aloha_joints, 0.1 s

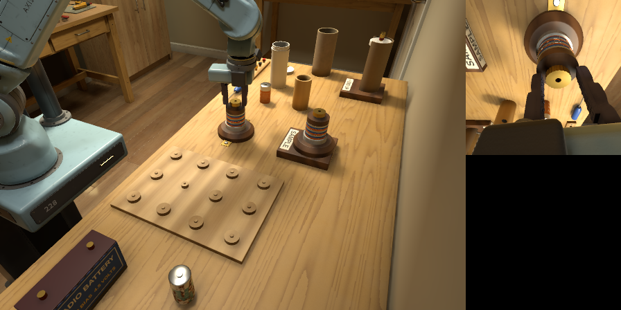R joints -47 37 -15 91 -4 61 87, 501 335 99, 1 1 -100, -97 -24 -1, 37. Torso joints 495. Camera 785 -280 473, -35 69 -63, 90 44 -2
[-0.818, 0.651, -0.262, 1.596, -0.075, 1.064, 1.525, 0.51, 0.495]

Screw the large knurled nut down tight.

[-0.744, 0.646, -0.129, 1.585, -0.171, 1.065, 1.144, 0.51, 0.495]
